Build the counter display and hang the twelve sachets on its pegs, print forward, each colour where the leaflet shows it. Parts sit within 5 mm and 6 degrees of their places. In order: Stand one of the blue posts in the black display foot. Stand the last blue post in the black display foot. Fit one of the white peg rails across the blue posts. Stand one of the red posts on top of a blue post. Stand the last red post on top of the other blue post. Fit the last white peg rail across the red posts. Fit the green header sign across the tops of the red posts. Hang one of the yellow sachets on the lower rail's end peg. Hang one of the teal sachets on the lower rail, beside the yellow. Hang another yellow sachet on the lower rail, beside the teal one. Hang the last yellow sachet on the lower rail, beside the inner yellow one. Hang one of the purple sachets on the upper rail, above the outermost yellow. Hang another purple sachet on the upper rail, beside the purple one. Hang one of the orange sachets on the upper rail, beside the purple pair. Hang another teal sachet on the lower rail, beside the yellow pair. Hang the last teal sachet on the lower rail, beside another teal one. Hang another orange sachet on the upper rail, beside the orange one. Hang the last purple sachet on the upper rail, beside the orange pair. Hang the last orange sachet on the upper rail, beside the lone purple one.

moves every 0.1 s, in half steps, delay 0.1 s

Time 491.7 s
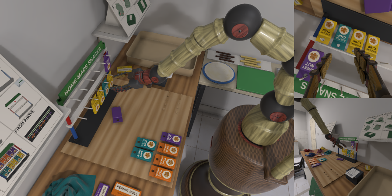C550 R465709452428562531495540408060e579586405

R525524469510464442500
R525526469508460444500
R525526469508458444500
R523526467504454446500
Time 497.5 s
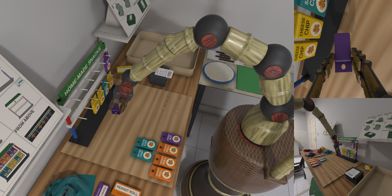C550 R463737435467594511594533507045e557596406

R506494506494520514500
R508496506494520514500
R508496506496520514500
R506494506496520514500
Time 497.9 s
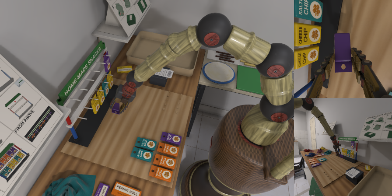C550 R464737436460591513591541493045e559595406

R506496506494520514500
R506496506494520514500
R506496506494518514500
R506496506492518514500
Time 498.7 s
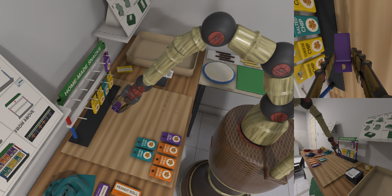C550 R466736438447583518576556466045e562594406

R506498506492518514500
R506496508492518516500
R506494508492516516500
R508496506490516516500
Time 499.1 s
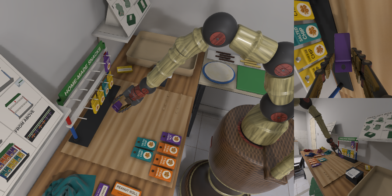C550 R466737439441578521564561454045e563595406

R506494506490516514500
R508498506490518514500
R506496506490518516500
R506496506490516516500
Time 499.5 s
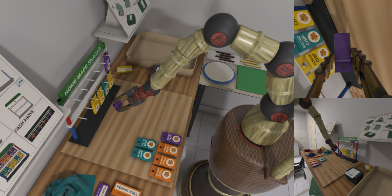C550 R467736440436573523552564443045e564596406

R506494506490514516500
R506494506488516516500
R506496506488516516500
R506498506488514516500
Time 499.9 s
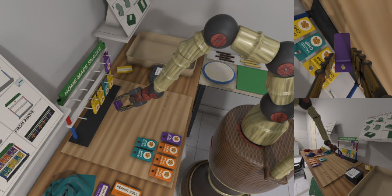C550 R468736441430567525538564433045e564597407

R506496506488514516500
R506496506488514516500
R506496506488514516500
R508498506488514516500
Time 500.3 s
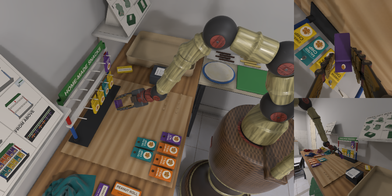C550 R468736442426562527525562426045e565599407

R506496506488514516500
R508496506488514516500
R506496504490510514500
hold
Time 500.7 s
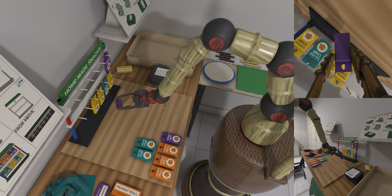C550 R470736443422555530509557418045e564602408

hold
hold
R504496502494504508500
R506496504488508514500
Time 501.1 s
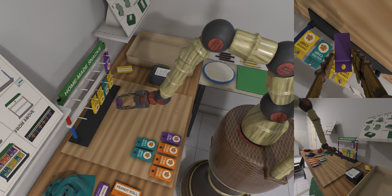C550 R470735443421554530507556417045e564602408

R508496506485508518500
R506494506485508518500
R506494506484506516500
R506496504484502516500
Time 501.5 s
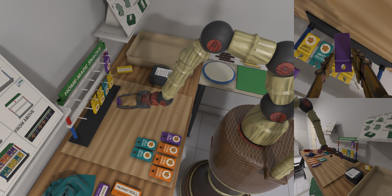C550 R471735444417547529496547412045e564605410

R506496506483500519500
R506496506483500519500
R504496506482498517500
R506496504482494515500
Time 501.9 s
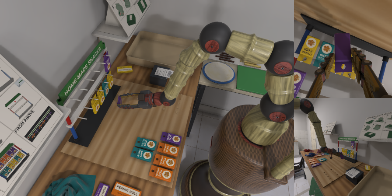C550 R471735445412540525490535407045e564608414

R506496504482494515500
R506494504482492517500
R506496502482492515500
R506496502482490513500
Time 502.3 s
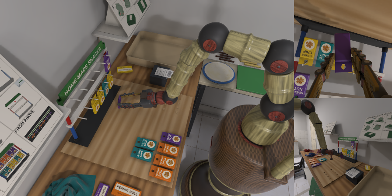C550 R472735445408534517491524403045e565611419

R504494502484490512500
R504496504484490512500
R504498504482490513500
R502500504482488513500
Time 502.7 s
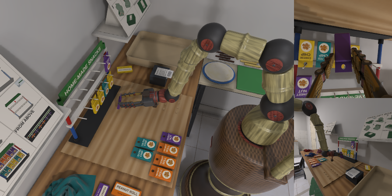C550 R473735446404528507496512401045e565615425

R496512502484488508500
R488522500488492506500
R480528499494496504500
R478530497
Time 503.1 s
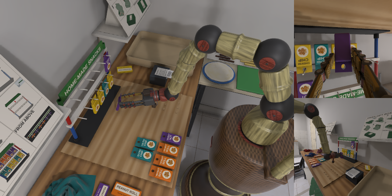C550 R471738447402522497503500400045e563624431

R482524499
R488516498
hold
R500498498
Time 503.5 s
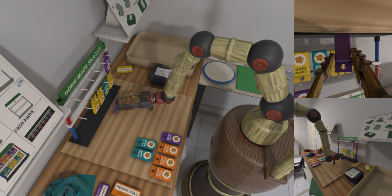C550 R467743446402521497503500400045e561628431

hold
Re506512494
hold
hold
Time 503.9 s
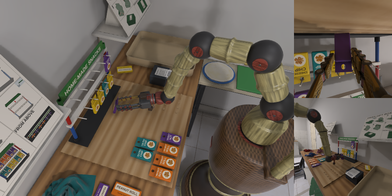C550 R467743446402521497503500400045e562628431

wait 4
R502496498
hold
hold
R502502498
R506506498
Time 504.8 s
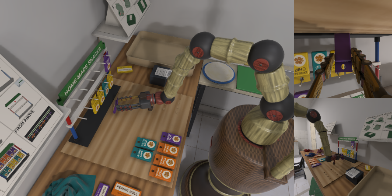C550 R467743446402521497503500400045e562628431

R512508500500500498500
R520504499500500496500
R532506499500500492500
R542508499500500486500
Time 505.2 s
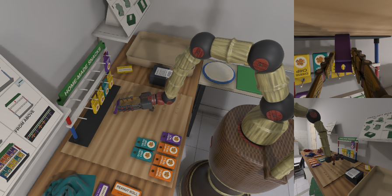C550 R470745446403523497503500400045e562629431

R550512501499500480500
R552514502501500476500
R552516500501500474500
R548516499501500472500
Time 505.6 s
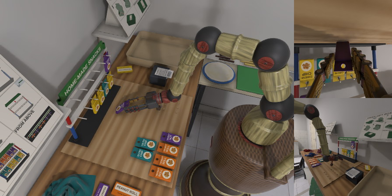C550 R481749446408538497503500400045e567621432

R542516501501500474500
R534514501501500478500
R524512499500500484500
R516506500500500490500
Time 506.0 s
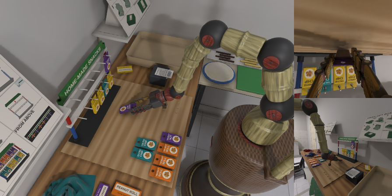C550 R487752447414551497503500400045e569616432

hold
hold
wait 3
R502496498500500500521
hold
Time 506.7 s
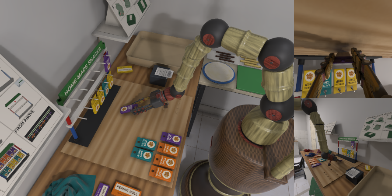C550 R488753447415553497503500400045e570615432

hold
hold
hold
hold
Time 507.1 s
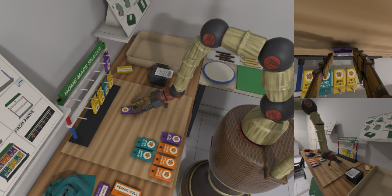C550 R488753447415553497503500400060e570615432

hold
hold
R502492498
R502482498502502500500
R504464500504508498500
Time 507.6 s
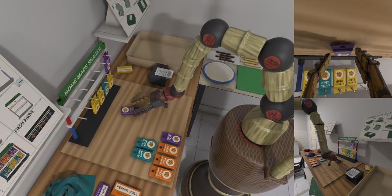C550 R488752447415553497503500400066e570614431

R504450500508518494500
R504446502506530492500
R502458498496538488500
R498476498484544486500
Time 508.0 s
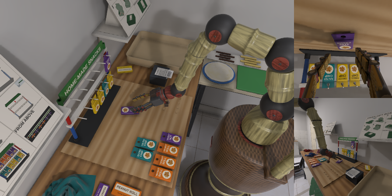C550 R489743447418557511488503401066e572603421

R492488500474552487500
R492498502464558487500
R490498500454562489500
R490498498446562492500
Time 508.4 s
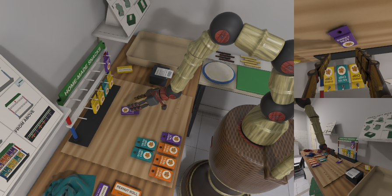C550 R487742448431568526454487412066e570597412

R488498498444562494500
R488498500442562496500
R488498500444564496500
R488498502446566494500
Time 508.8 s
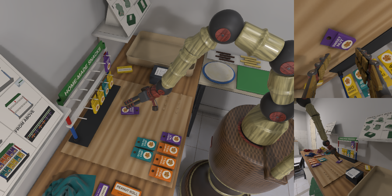C550 R485742447446580524422462451066e568594411

R490498500450568491500
R490496500456566491500
R490496498462562491500
R490496498466558491500
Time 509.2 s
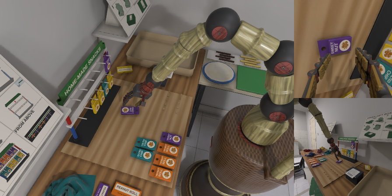C550 R483743447459589518409458499066e566594411

R490498500468564489500
R490498500466572487500
R490498500467576483500
R488498498471578483500
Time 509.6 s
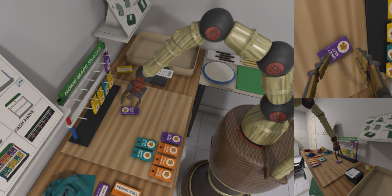C550 R480743447475596511420473554066e560596414

R488498498475578481500
R490498498479576481500
R490496500483572480500
R492496500487564482500
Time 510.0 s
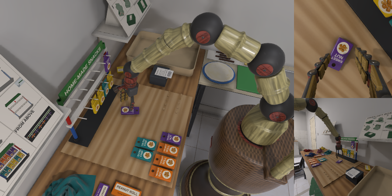C550 R477743447492600503458494591066e553602416

R494496498492552484500
R496498498496540488500
R496496500498528492500
R498498500500518494500
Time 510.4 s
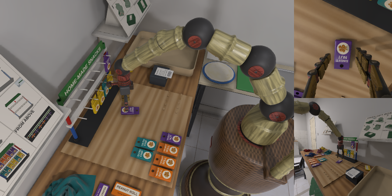C550 R476743447503600499489501599066e550606417

hold
R502496500500502500500
hold
hold
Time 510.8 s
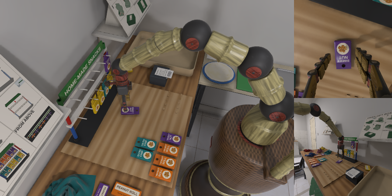C550 R475743447505600498497502600066e549607417

hold
R502506500500500500493
R504516498
R506534498
